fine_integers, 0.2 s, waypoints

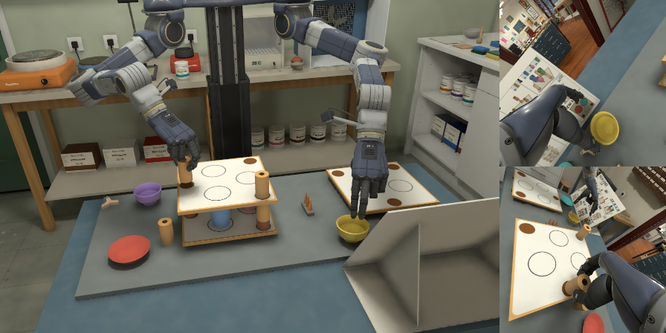R 515 -191 189, 0 0 -100, 65 76 0, 26, tips 15 26 124, 24 67 125, 6 68 125, -10 43 56, -22 42 51. L 699 199 138, 0 0 -100, -91 40 0, 95, tips 15 8 124, 23 -102 126, 7 -102 125, -10 -40 66, -22 -39 59. Base. Camera 1399 -163 649, -87 14 -48, 17 98 -3
51537,-19125,18884,-10812,-29468,19,2585,1507,2624,12386,2357,6662,12521,646,6755,12487,-980,4274,5595,-2199,4189,5116,69860,19905,13766,17148,-26305,-14,9462,1541,791,12435,2343,-10175,12565,666,-10166,12531,-973,-3997,6591,-2166,-3898,5904,0,0,0

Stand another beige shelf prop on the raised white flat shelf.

51567,-19192,18621,-10797,-29469,21,1121,1538,3737,12105,2329,6116,12317,630,6145,12295,-987,4292,5565,-2167,4190,5120,69843,19911,13775,17153,-26300,-8,9420,1545,796,12454,2340,-10115,12490,659,-10163,12554,-978,-3986,6564,-2121,-3919,5878,-2,0,-3
